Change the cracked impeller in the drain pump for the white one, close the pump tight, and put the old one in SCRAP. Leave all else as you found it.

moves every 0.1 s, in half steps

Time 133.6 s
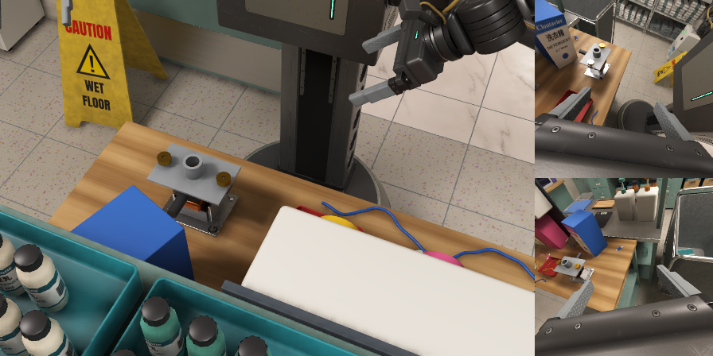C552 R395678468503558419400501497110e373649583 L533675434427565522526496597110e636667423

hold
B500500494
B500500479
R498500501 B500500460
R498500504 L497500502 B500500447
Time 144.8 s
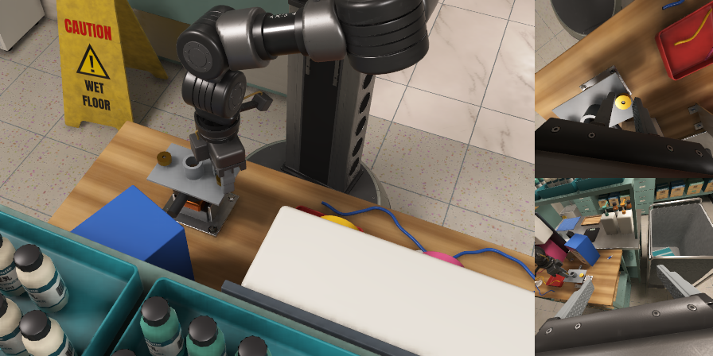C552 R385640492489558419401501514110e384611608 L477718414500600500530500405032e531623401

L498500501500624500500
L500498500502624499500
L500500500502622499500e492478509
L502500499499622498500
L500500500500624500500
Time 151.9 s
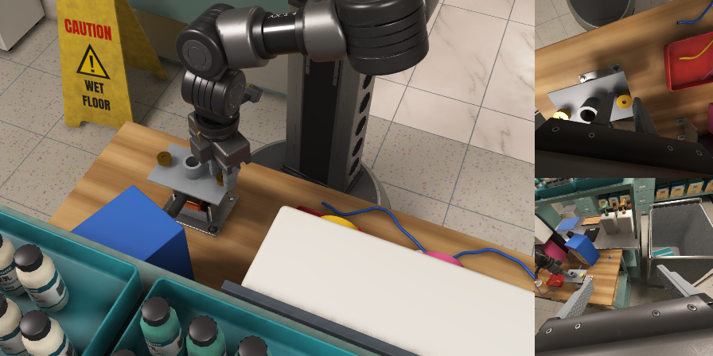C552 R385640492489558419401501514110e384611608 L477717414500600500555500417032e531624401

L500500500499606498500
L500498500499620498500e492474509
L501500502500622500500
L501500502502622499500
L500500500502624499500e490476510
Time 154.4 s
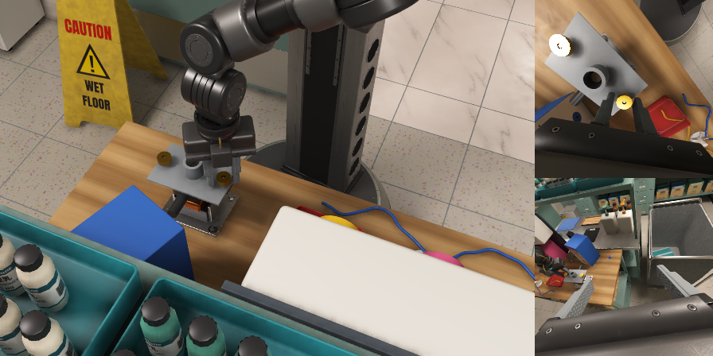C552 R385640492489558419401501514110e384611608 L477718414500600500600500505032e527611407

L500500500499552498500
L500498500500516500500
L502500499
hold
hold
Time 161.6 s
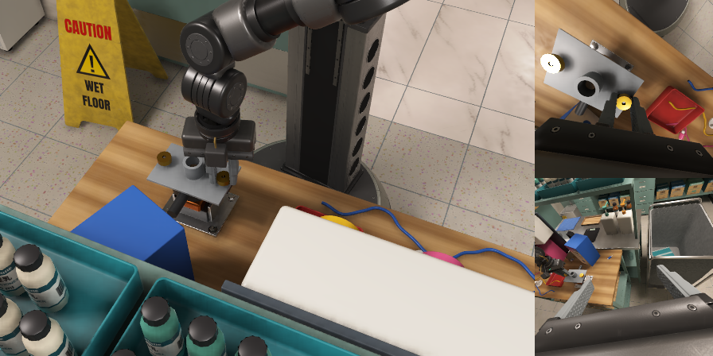C552 R385640492489558419401501514110e384611608 L477718414500600500600500491024e526610407

L499498498500474500493
L499498498500430500500
L499498498500392500504
L499498498498378501500
L499498498498376501500e507522489
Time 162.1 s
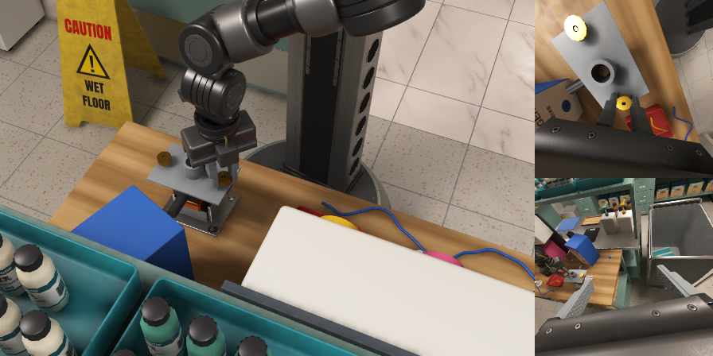C552 R385640492489558419401501514110e384611608 L477718414500600500587500550023e528613405

L499498498498376501500
L500498500498378501500
L500498500498378501500
L500498500498378501500e507518492
L500498500498376501500
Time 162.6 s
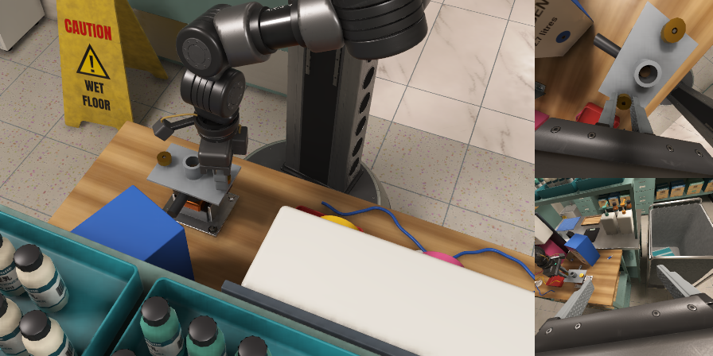C552 R385640491489558419401501514110e384611608 L477718414500600500498500600023e530619402

L500498500498378501500
L500498500498378501500
L500498500498380501500
L500498500498378501500e500502500
L500498500498376501500e497494502
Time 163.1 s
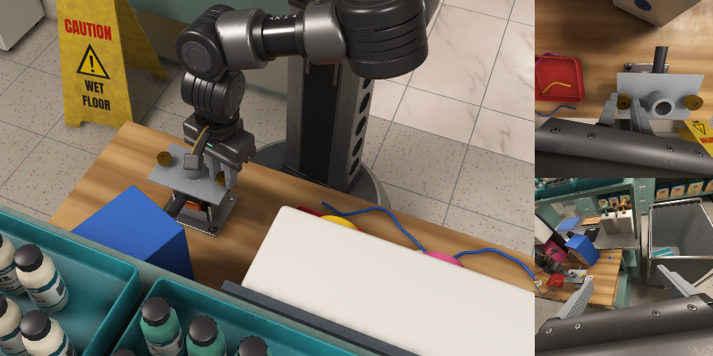C552 R385640491489558419401501514110e384611608 L477718414500600501412500548023e531624401

L500498500498376501500
L500498500498376501500e498498501
L498498501498378501500
L498498501498376501500e497494502
L498498501500376503500e501492502
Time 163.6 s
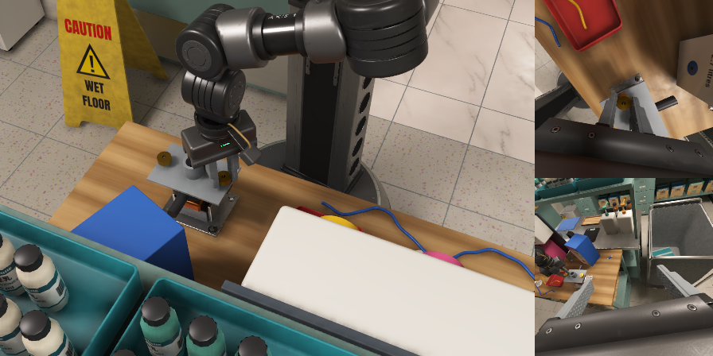C552 R385640491489558419401501514110e383611608 L477717414500600500415500447023e531624401

L498498501500378503500
L498498501498378501500e498498501
L497498500498378501500e500498500
L497498500498376501500
L497498500498376501500e498498501
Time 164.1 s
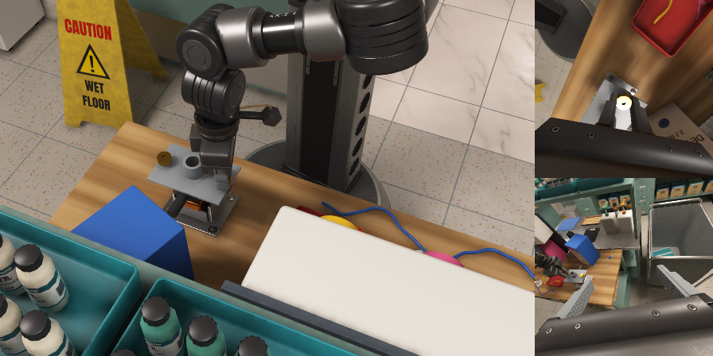C552 R385640492489558419401501514110e384611608 L477717414501600500504500400023e531624401

L497498500498378501500
L497498500498404501500e500498500
L499498498498448501500
hold
L499498498498498501500
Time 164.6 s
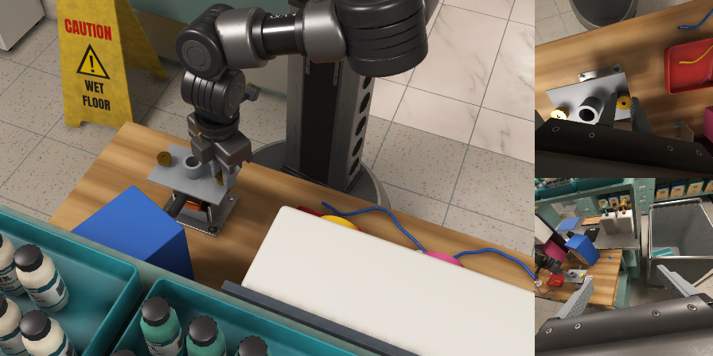C552 R385640492489558419401501514110e384611608 L477717414501600501564500423023e531624401

hold
L499498498498500501510
L499498498498500501509
hold
hold
L500500500500510500500
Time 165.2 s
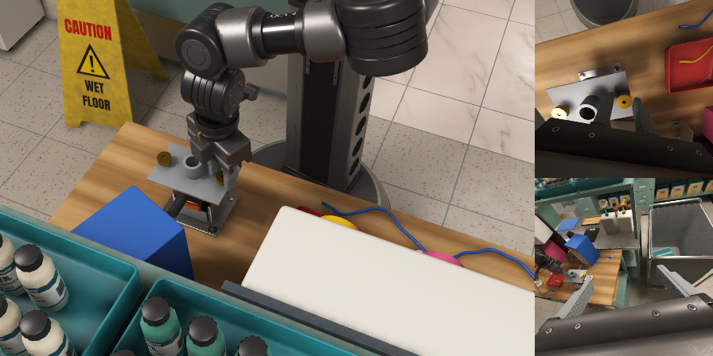C552 R385640492489558419401501514110e384611608 L477717414500600500565500424032e531624401

L500500500500548500500
L500500500500592500500
L501500502500618500500e493476508
L501500502500624500500
L500498500500624500500
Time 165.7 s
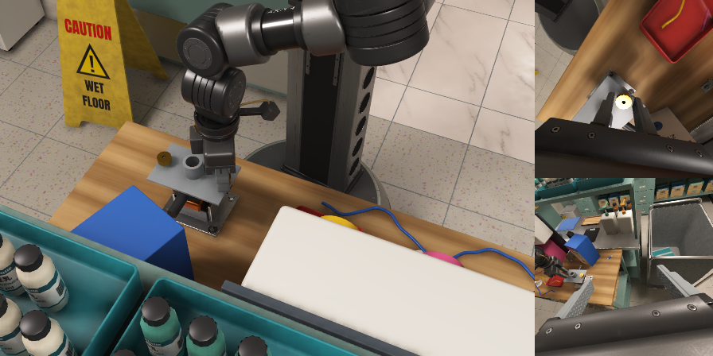C552 R385640492489558419401501514110e384611608 L477717414500600500497500400032e531620402

L500500500499624498500
L500500500499626498500e487474513
L502500499500624497500
L502498499502624499500
L501500502500624500500e492474512
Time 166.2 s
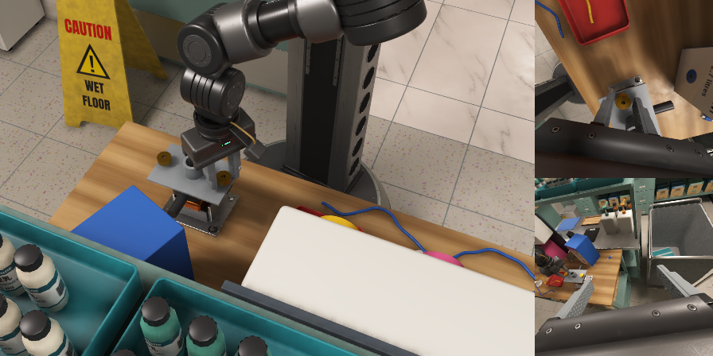C552 R385640492489558419401501514110e384611608 L477717414500600500411500455032e529615404

L500500500500624500500
L500498500500624500500e495488507
L500498500502624499500
L500500500500624500500e502502499
L502500499500624500500
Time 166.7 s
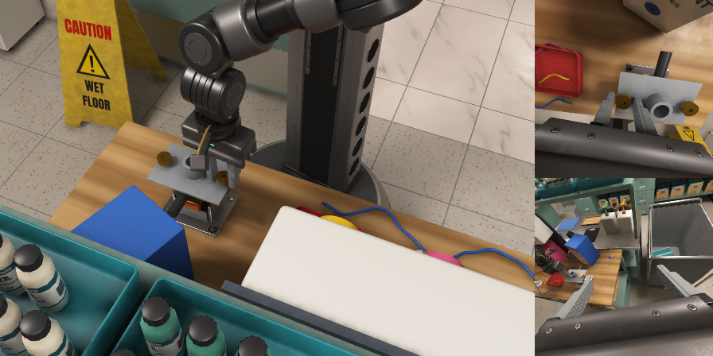C552 R385640492489558419401501514110e384611608 L477717414500600500418500557032e527611406

L501502502500624500500e500500500
L500500500500624500500e500502500
L500500500500626500500
L500498500500624500500e502502499
L500498500499624498500
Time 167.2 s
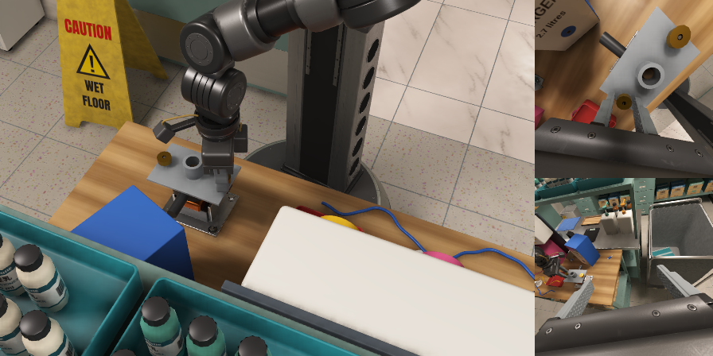C552 R385640492489558419401501514110e384611608 L477717414500600500510500599032e527611406

L500500500500624497500e502508496
L500500500502616499486
L501502502502576499500
L502500499500532500500
hold
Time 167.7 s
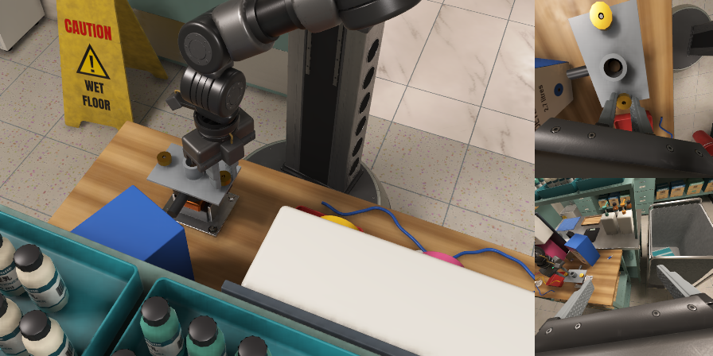C552 R385640492489558419401501514110e384611608 L477717414500600500577499564024e527611406

L500500500498492501500
L500500500498452501493
L500500500500408500500
L500500500498382501504
L500500500500374503500
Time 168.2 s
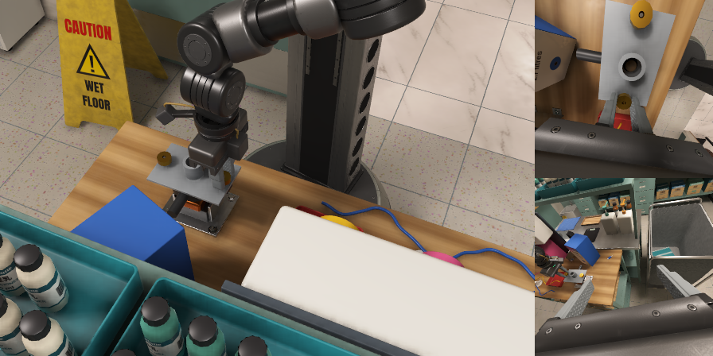C552 R385640491489558419401501514110e384611608 L477717414501600500535500594023e528614405

L500500500500376503500
L500498500498376501500e508520491
L500498500498378501500
L500498500498376501500
L500498500498376501500
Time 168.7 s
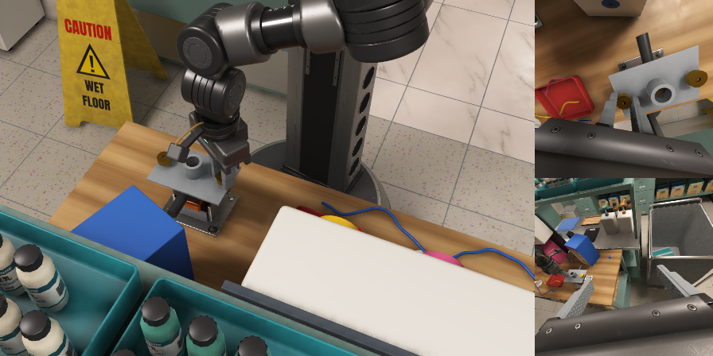C552 R385640491489558419401501514110e384611608 L477717414500600500435500576023e531620402

L500498500498374501500e505518493
L499498498498374501500
L500498500498374501500e500498500
L499498498498376501500
L500498500498376501500e497494502
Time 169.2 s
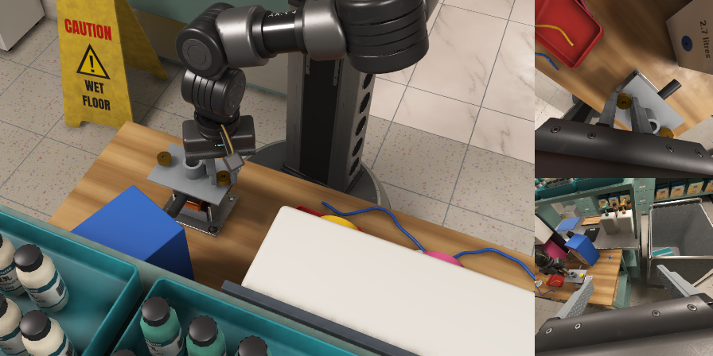C552 R385640492489558419401501514110e384611608 L477717414500600500402500479023e531623401

L500498500500376503500e503496500
L499498498498374501500
L499498498498374501500e498498501
L499498498498376501500e500496500
L499496498498376501500e498494501
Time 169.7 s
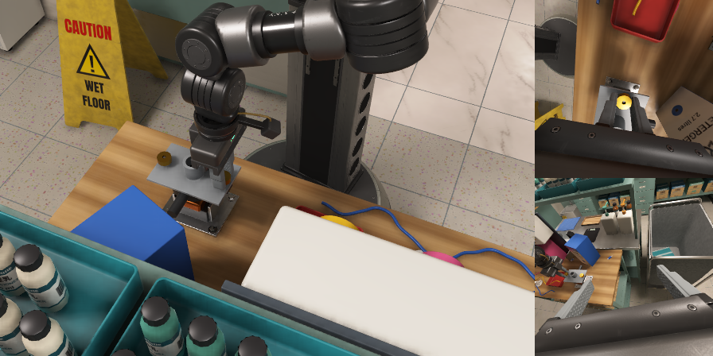C552 R385640492489558419401501514110e384611608 L477717414501600500472500404023e531623401

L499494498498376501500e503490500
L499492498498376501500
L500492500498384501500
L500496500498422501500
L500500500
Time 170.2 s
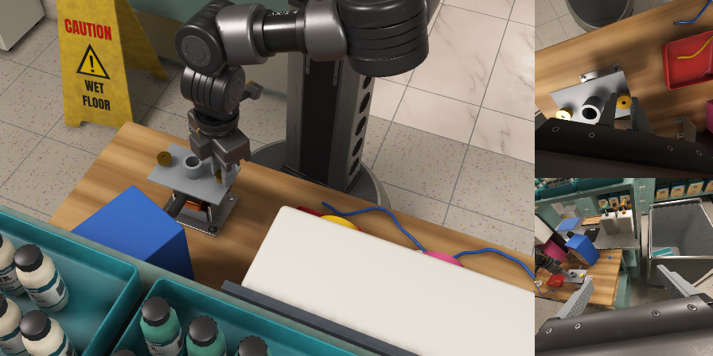C552 R385640492489558419401501514110e384611608 L477716414500600500562500422023e532624401

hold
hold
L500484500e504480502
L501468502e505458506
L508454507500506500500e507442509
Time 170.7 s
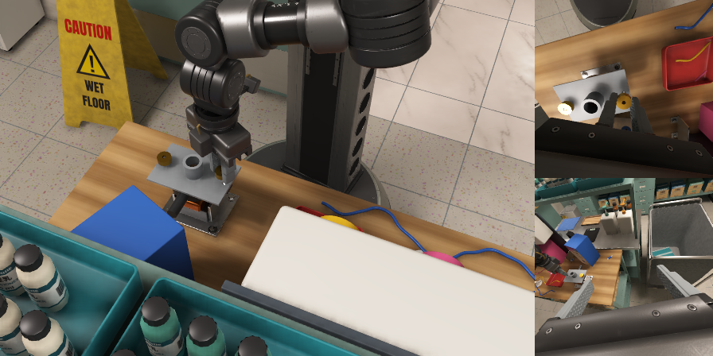C552 R385640491489558419401501514110e384611608 L477712414500600500564500423024e532621401

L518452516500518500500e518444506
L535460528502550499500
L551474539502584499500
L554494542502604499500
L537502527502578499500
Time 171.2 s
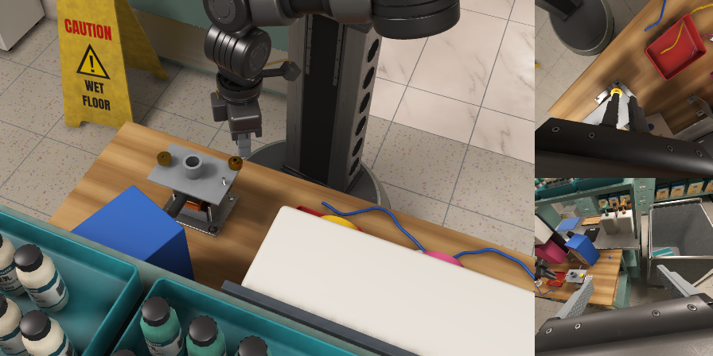C552 R385640492489558419401501514110e384611608 L487705422500600500510500401017e538611401

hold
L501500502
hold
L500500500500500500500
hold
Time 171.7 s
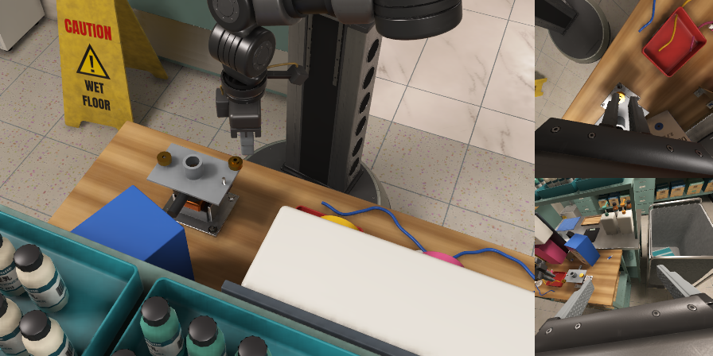C552 R384640492489558419401501514110e384611608 L488706423500600500503500400017e539611401

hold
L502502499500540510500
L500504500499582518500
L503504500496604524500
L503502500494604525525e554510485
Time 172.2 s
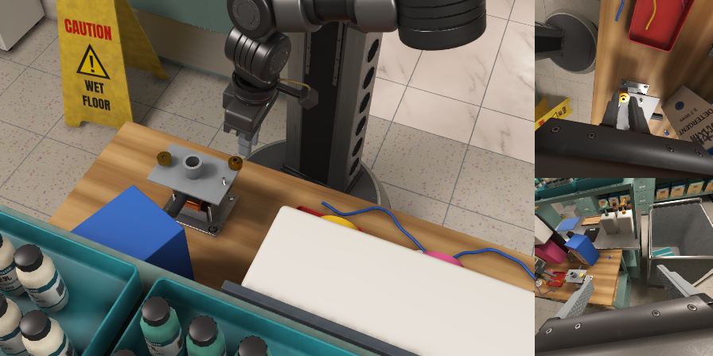C552 R385640492489558419401501514110e384611608 L488706423488599502452496412017e546613399

L501502502490604526500
L498502501486604527500
L498502501480604529500e557520488
L497502500477602529500
L500500500471600531500
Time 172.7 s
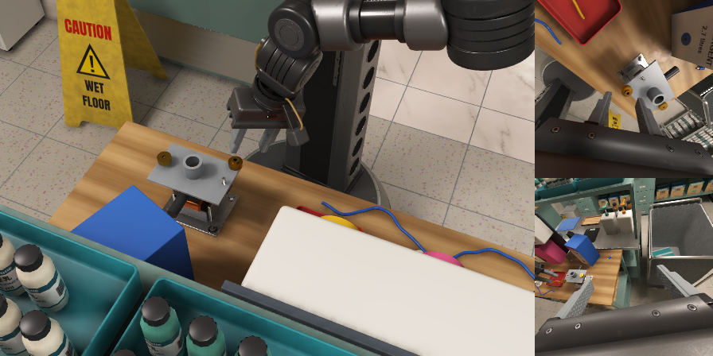C552 R385640492489558419401501514110e384611608 L487707423468595506406470483042e560617395

L500500500468598531500e559526491
L500500500464598531500
L498500501459598532500
L498500501455594533500
L498500501451592534500e558534499
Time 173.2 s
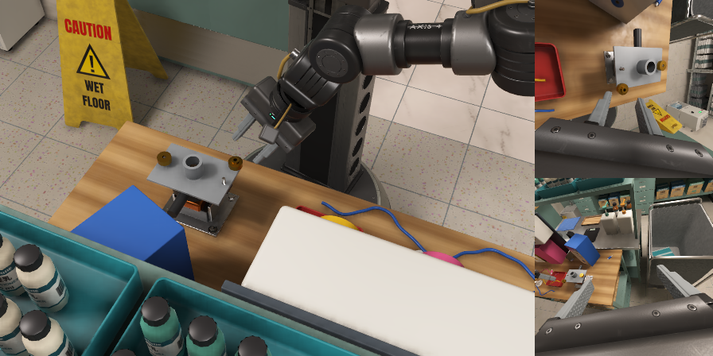C552 R385640492489558419401501514110e384611608 L487707423449585510439456566042e575625393

L500500500448588534500
L500500500445586536500
L501500502440584537500
L504502499441578535500
L512506498454556526500e549532510
